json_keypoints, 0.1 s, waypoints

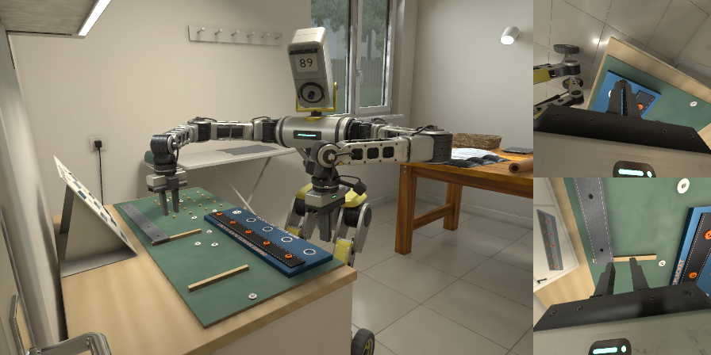R 570 -230 901, 0 0 -100, -99 16 0, 27. L 463 257 893, 0 1 -100, 99 -11 0, 5. Base. Camera 1158 608 1245, -77 -59 -25, -60 80 -4
{"right": {"points": [570.1, -230.2, 1020.7, 593.0, -233.6, 900.7, 547.0, -226.3, 900.7]}, "left": {"points": [463.3, 255.8, 1012.8, 475.6, 255.3, 892.8, 451.0, 258.0, 892.8]}, "base": [0.0, 0.0, 0.000]}

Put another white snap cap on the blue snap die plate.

{"right": {"points": [570.3, -229.7, 1020.6, 593.4, -232.9, 900.6, 547.3, -225.6, 900.6]}, "left": {"points": [452.5, 214.5, 1003.5, 462.2, 212.6, 883.5, 442.6, 216.8, 883.5]}}
